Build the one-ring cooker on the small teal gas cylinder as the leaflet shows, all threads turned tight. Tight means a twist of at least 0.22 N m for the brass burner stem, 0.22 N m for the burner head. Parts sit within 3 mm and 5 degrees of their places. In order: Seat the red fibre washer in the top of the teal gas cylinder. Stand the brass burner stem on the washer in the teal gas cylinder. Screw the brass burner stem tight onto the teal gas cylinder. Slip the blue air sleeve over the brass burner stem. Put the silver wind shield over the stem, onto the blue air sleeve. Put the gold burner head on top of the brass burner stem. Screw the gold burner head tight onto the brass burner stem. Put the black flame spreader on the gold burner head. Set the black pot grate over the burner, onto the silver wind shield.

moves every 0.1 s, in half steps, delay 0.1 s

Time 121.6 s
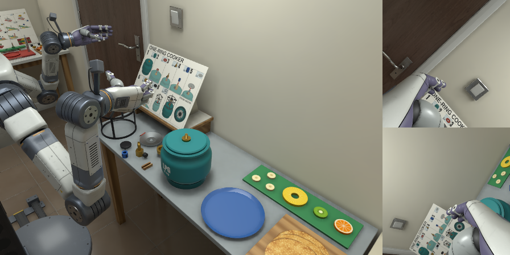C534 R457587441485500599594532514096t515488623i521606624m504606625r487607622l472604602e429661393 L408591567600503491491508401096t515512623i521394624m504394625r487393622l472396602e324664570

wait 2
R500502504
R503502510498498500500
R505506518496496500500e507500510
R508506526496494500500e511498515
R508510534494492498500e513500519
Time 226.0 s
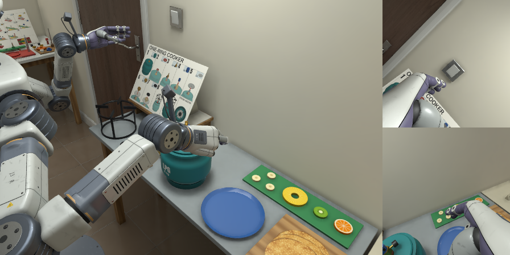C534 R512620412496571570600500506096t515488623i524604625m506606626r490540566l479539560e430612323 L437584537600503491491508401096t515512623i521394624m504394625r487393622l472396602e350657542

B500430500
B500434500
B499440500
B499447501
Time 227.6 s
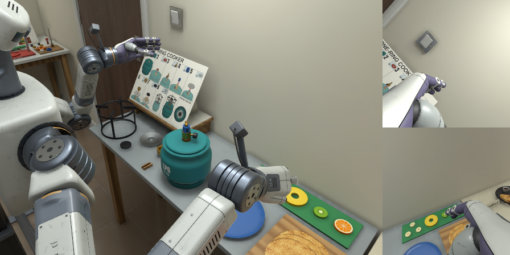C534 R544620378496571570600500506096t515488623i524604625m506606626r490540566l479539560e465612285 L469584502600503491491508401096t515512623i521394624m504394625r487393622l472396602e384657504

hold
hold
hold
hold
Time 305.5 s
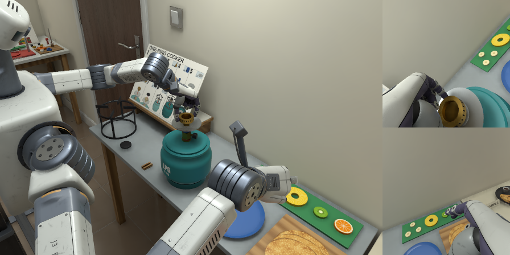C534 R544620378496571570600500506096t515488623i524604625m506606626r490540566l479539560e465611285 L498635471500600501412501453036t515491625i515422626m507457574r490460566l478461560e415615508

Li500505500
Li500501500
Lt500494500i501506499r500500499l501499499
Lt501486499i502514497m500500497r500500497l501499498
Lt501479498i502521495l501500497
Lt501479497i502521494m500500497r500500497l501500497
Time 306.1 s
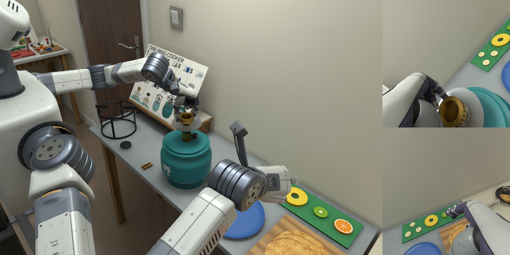C534 R544620378496571570600500506096t515488623i524604625m506606626r490540566l479539560e465611285 L499635471500600501412500453033t515489625i515426625m507457572r490460564l479460558e415615508

Lt501477497i503523494m500500497r500500497
Lm500500497r500500497l500500498
Lm500500497r500500497l500500498
Lm500500497r500500497l500500498
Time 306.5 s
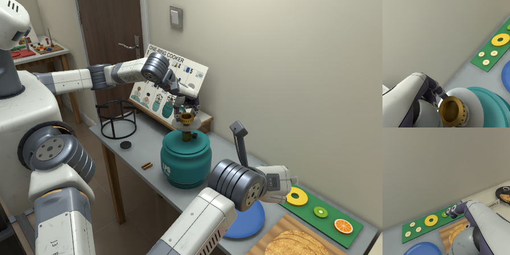C534 R544620378496571570600500506096t515488623i524604625m506606626r490540566l479539560e465611285 L499635471500600501412500453032t515489625i516427625m507457568r490460561l479461555e415615508

hold
Li502523494m500500497r500499498l500499498
hold
hold
L500498494498516500500m500499498r499499499l500499499
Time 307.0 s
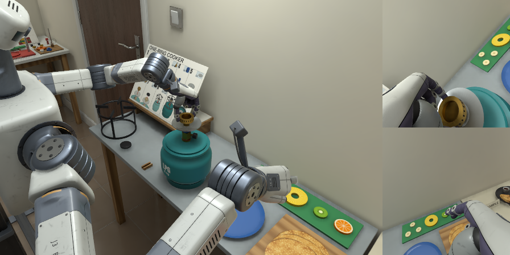C534 R544620378496571570600500506096t515488623i524604625m506606626r490540566l479539560e465611285 L499635471500600501412500453032t515489625i515427625m507456564r490460558l479460552e415615508

L499498490498534502500
L498498492498544500500
L498500492498546500500m500499500r500498499l500499499
L500500492498548500500e479502517
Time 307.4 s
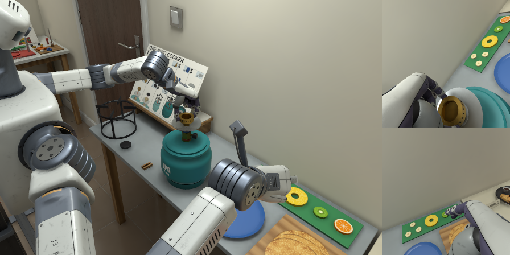C534 R544620378496571570600500506096t515488623i524604625m506606626r490540566l479539560e465611285 L499635471499600500405499467032t517488625i514426625m507456563r490459557l478459551e413616510

L500498492500546500500t495480496
L498498494500538500500
L500500498500496500500t491480497
L500500500
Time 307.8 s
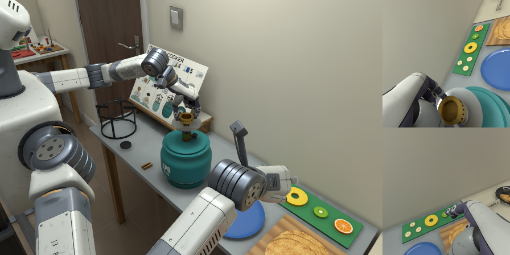C534 R544620378496571570600500506096t515488623i524604625m506606626r490540566l479539560e465611285 L499635470499600500400499493032t521488625i514425625m507455563r490457556l478458551e410616512

hold
hold
hold
hold
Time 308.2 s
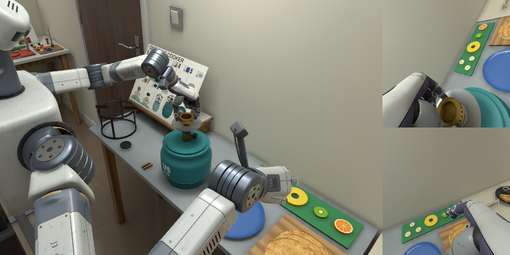C534 R544620377496571570600500506096t515488623i524604625m506606626r490540566l479539560e465611285 L499635470500600500401500486033t517488625i514426625m507455563r490457556l478458551e411616511

Lt494479496i504525493
hold
hold
L498500502500500500500
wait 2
L498500502t493479497i504524494
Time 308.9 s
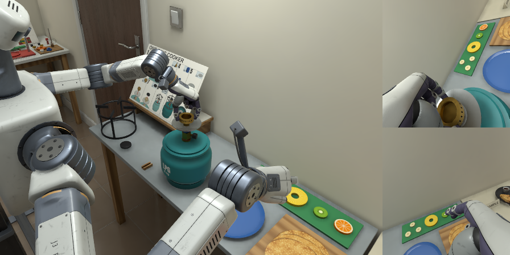C534 R544620378496571570600500506096t515488623i524604625m506606626r490540566l479539560e465611285 L499635470500600500401500485033t517489624i515426625m507455563r490457556l478458551e411616511

Lt495485498i503517496
Lt499496500i501505500
Lt500501500i499499500
Lt500503500i499497500
Lt499505500i500494500m500500501
Lt498507500i500489500m500501505r500501502l500501501
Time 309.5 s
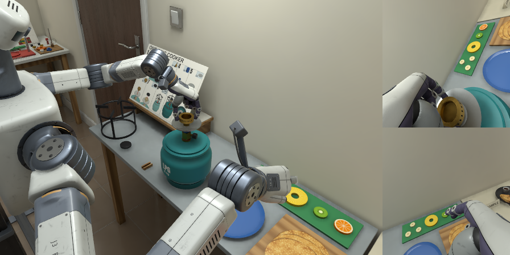C534 R544620378496571570600500506096t515488623i524604625m506606626r490540566l479539560e465611285 L499635470500600500401500485037t517491625i514423626m507455563r490457556l478458551e411616511

Lt498502500i500492500m500500506r500502506l501502505
Lt499498500m500500506r500501505l500502504
Lm500500505r500501503l501502506
Li501501500m500501505r500502503
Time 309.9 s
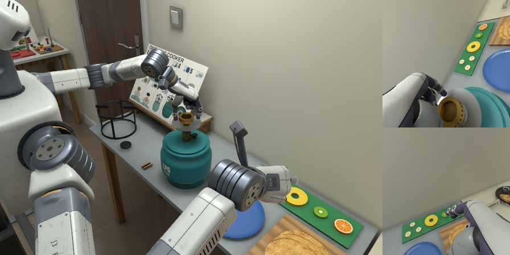C534 R544620378496571570600500506096t515488623i524604625m506606626r490540566l479539560e465611285 L499635470500600500401500486044t515494625i514414626m507455570r490459561l478460555e411616511

Lr500502503l501500504
Lr500501503l500500502
Ll500500501
Lr500499501
L500500500500498500500r500499501
L498498502500488500500
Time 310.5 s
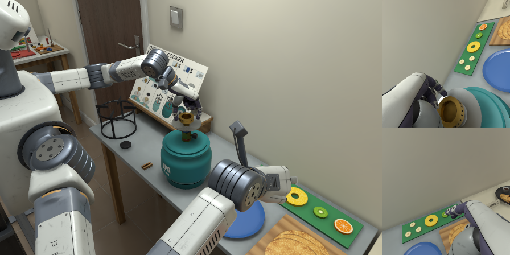C534 R544620378496571570600500506096t515488623i524604625m506606626r490540566l479539560e465611285 L499635470500600500401500486042t516492625i515415626m507456574r490461565l478461559e411616511

L496498504500476500500
L496498504500468500500
L498500502500464500500
L498500502502464500500
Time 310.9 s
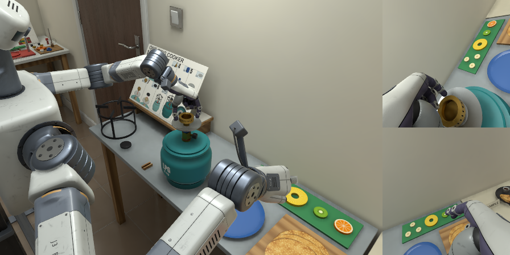C534 R544620378496571570600500506096t515488623i524604625m506606626r490540566l479539560e465611285 L498635470500600500404499474042t516492625i515415626m507456574r490460566l479461559e412616511

L500500500502466500500
hold
L500500500500490500500
hold
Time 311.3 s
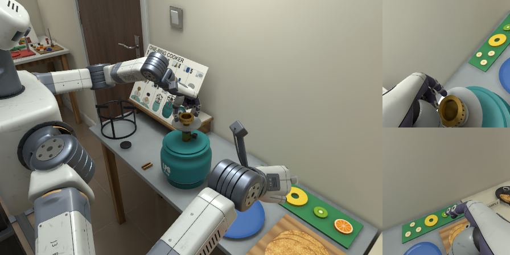C534 R544620378496571570600500506096t515488623i524604625m506606626r490540566l479539560e465611285 L498635470500600500411500455042t516492625i515415626m507456574r490460566l479461559e415615508

hold
hold
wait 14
Lt500496500i500504500
hold
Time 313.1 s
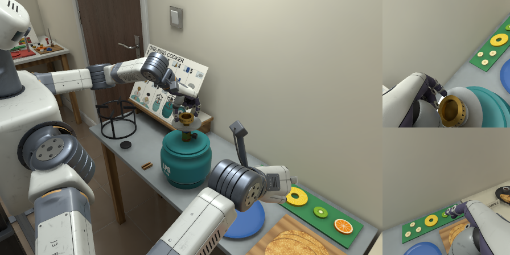C534 R544620378496571570600500506096t515488623i524604625m506606626r490540566l479539560e465611285 L498635471500600500411500454042t516492625i515415626m507456574r490460566l479461559e415615508

Li500504500
Lt499497500i499504500
Lt499497500i499505500
Lt500497500i500505500
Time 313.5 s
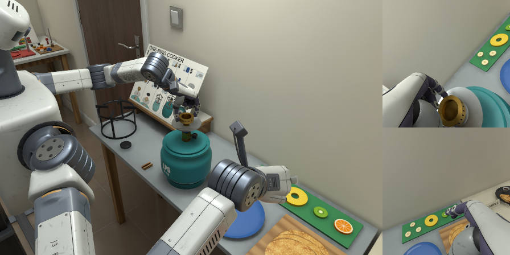C534 R544620378496571570600500506096t515488623i524604625m506606626r490540566l479539560e465611285 L498635471500600500411500454036t515489625i515420626m507456574r490460566l479461559e415615508

Lt500502500i500506500
Lt500495499i501506499
Lt501486498i502514497m500500497r500499498l500499498
Lt501477496i502521495r500500497l501500497
Lm500500497r500500497l501499497
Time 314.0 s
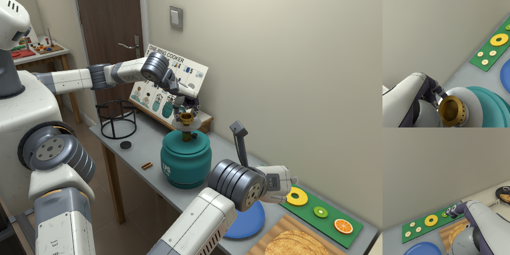C534 R544620378496571570600500506096t515488623i524604625m506606626r490540566l479539560e465611285 L498635471500600500411500454032t515487624i515424625m507456572r490459564l478460558e415615508

Lt501477496i502522495m500500497r500500497l501499498
Li503522495m500500497r500500497l500500498
Lm500500497r500500497l500500498
Lm500500497r500500497l500500498
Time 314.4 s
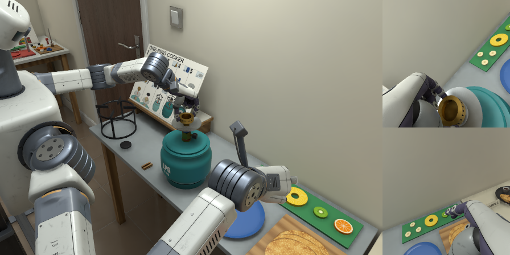C534 R544620378496571570600500506096t515488623i524604625m506606626r490540566l479539560e465611285 L498635471500600500411500454031t515486624i515424625m507456568r490460561l479460555e415615508

hold
Lm500500497r500499498l500499498
hold
hold
L500498498500510500500t502477496m500499498r499499498l500499498
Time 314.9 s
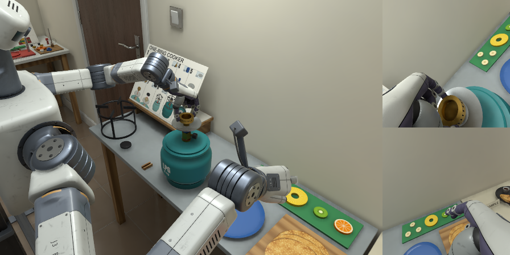C534 R544620378496571570600500506096t515488623i524604625m506606626r490540566l479539560e465611285 L498635471500600500411500454031t515486624i515424625m507456564r490459558l478459552e415615508

L502498496500526500500
L502498494500538500500
L502500494500544498500
L502500494500546498500
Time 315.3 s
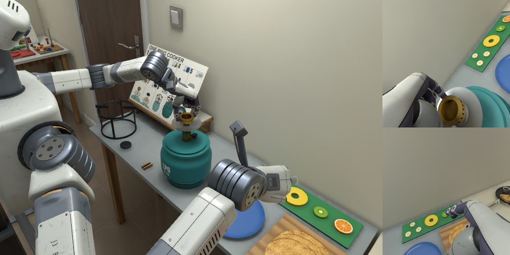C534 R544620378496571570600500506096t515488623i524604625m506606626r490540566l479539560e465611285 L498635470500600500406500465032t517486624i514424625m507455562r490458556l478458551e413616510

L502500496498548500500t497477496r500499500
L502500498498540500500
L500500498500530500500t493478496i504523495
L500500502500520500500
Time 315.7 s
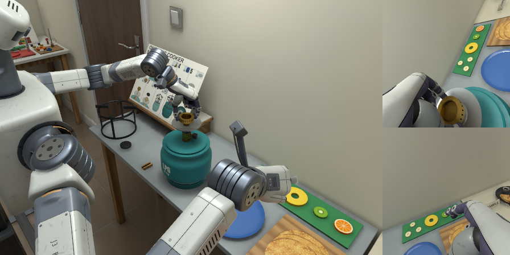C534 R544620378496571570600500506096t515488623i524604625m506606626r490540566l479539560e465611285 L499635469500600500400500493031t521486624i514425625m507455562r490458556l478458551e410617512

L500500504500516500500t491478496e494492506
L500500504500516500500
L500500506500516500500
L500500506500516500500t489478496
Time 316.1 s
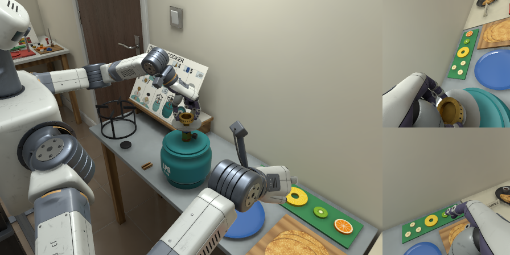C534 R544620378496571570600499506096t515488623i524604625m506606626r490540566l479539560e465611285 L499635469500600500400500504031t521486624i514425625m507455562r490457556l478458551e409617513

L500500502500498500500
Lt487478496
hold
hold
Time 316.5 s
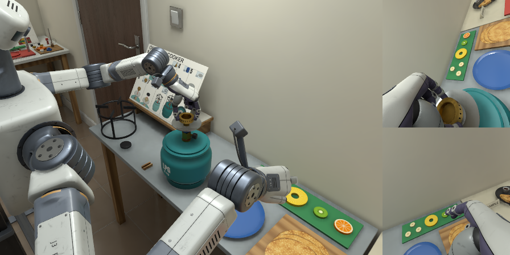C534 R544620378496571570600500506096t515488623i524604625m506606626r490540566l479539560e465611285 L499635468500600500400500506031t520486625i514425625m507455562r490457556l478458551e409617513

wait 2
Lt488478495i505523495
hold
Lt494481497i504519496
Lt496491499i500508499
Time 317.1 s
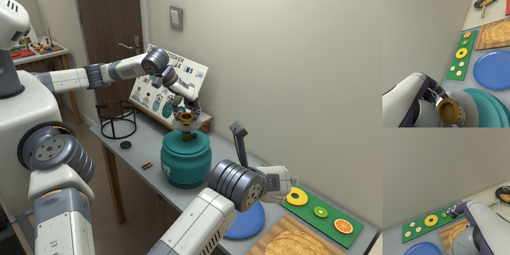C534 R544620377496571570600500506096t515488623i524604625m506606626r490540566l479539560e465611285 L499635468500600499400500506030t518486625i517426625m507455562r490457556l478458551e410617513

Lt502501500i498498500
Lt501503500i498496500
Lt500505500i498495500
Lt498512500i499486500m500501504r500502502l500501501
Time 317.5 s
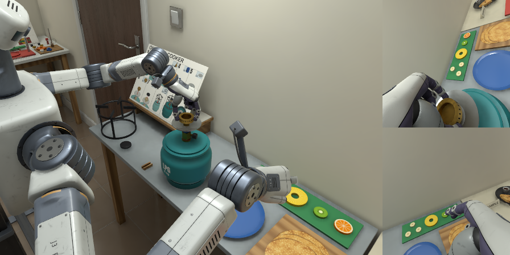C534 R544620378496571570600500506096t515488623i524604625m506606626r490540566l479539560e465611285 L499634468500600500400500506034t520488625i516424626m507455562r490457556l478458551e409617513

Lt497522499i500475499m500501506r500502506l501502505
Lt497520498m500500506r500500505l500502504
Lm500500506r500500503l501502504
Lt499504499i501495499m500500505r500500502l501502503
